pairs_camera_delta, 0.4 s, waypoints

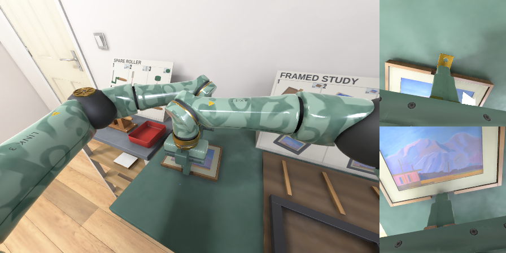R -10 138 401, -1 82 57, 95 18 -24, 0. L 39 54 522, 0 80 60, 95 18 -25, 0. Base. Camera 368, 0 -81 -58

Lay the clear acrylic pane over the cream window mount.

R: position x=+0 y=+1 z=+0 rotation rx=+0.5 ry=+0.2 rz=+0.0 | L: position x=+0 y=+1 z=+2 rotation rx=-0.5 ry=+0.1 rz=+0.2 | base forward=+0 left=+0 turn_left=+0.0
